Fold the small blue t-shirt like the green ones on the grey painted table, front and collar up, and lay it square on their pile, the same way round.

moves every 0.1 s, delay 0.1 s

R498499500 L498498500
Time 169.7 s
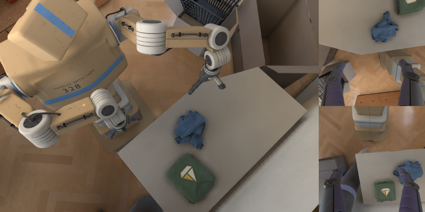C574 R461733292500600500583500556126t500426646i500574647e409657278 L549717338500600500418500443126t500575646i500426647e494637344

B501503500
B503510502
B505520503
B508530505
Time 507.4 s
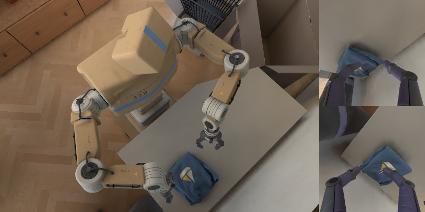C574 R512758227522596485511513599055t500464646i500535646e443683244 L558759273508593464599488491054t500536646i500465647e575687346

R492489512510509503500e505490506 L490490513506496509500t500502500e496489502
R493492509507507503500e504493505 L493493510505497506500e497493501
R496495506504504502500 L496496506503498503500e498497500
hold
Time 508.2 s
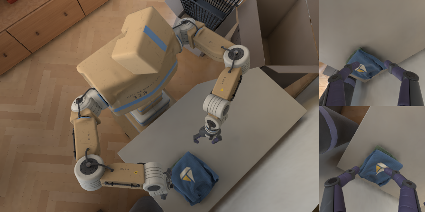C574 R508754232517598496524500597060t500462646i500538646e444678246 L554755278499596472600500497059t500538646i500462647e573682348

R500498501
hold
R503499502500499500500i500499500 L501500500499500501500t500499500i500501500
R509501503500498499500 L504503498498501501500
R517504504500496497500t500502500i500497500 L508505495496503500500t500498500i500503500
R525506504499494495500t500506499i500491499 L511508493495504500500t500494499i500509499
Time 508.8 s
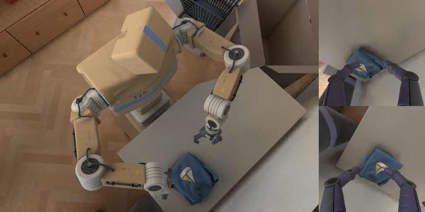C574 R511755232518598496522500598059t500462646i500538646e446679247 L555756277498596471600500496058t500538646i500463647e575683348

R530507505499493494500t500502500i500497500 L513510491493505501500t500498500i500503500
R532508506500492494500t500508499i500489498 L515511490493505501500t500491499i500512498
R532508506500492494500t500501500i500499500 L514510490493505501500t500499500i500502500
R531509506499492494500t500505500i500493500 L513510489492506501500t500493499i500509499
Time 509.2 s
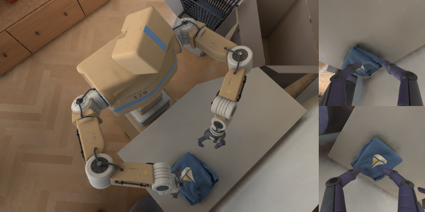C574 R524759233526597498511499599044t500468645i500529645e454683248 L560761272495593463599501489043t500531646i500472646e580688350

R531510506499491493500t500500501i500500501 L513511488491506501500t500499500i500500501
R531510505499490492500t500504500i500494500 L514513488490506501500t500494499i500507499
R530512505500490492500t500500501i500499500 L514513487490507501500t500501501i500500501
R529514505500490492500t500505499i500492498 L513514486490507501500t500495499i500508498
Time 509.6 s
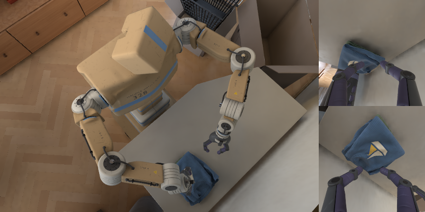C574 R538763235535594502498499600038t500471646i500526646e461689250 L566766266489587452598501480034t500527645i500476646e585695353

R528516505500491492500t500501500i500499500 L513515485490507502500t500498501i500501501
R527517505500492494500t500506499i500492499 L512515485490507502500t500498500i500502500
R526519505500492494500t500503501i500500502 L511516485490507503500t500493499i500510498
R524520504501492494500t500503501 L511517485490507503500t500499500i500501500
